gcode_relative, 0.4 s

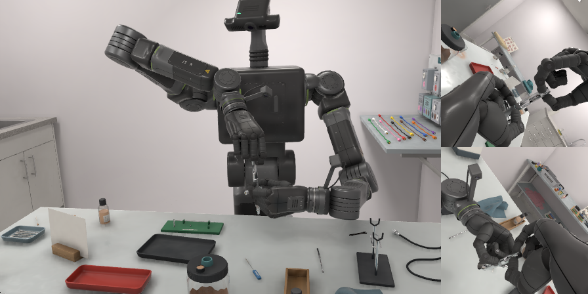R 444 -38 219, 7 6 -100, 93 36 8, 0, tips 18 34 106, 20 56 107, 7 43 70, -10 40 62, -21 40 55. L 436 -45 172, -67 -74 11, -74 67 2, 0, tips 19 -35 106, 19 -55 108, 7 -45 63, -10 -43 56, -22 -42 51. Base. Camera 1378 -68 502, -97 -5 -24, -4 100 -4

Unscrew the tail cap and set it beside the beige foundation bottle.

T1 G91 G1 X-0.1 Y2.0 Z-0.7 A-0.7 B-1.0 C27.8 S0.0
T1 M100 (middle) 0.0 0.1 -3.6
T1 M100 (ring) 0.1 0.9 -3.1
T1 M100 (little) -0.7 -0.1 -1.9
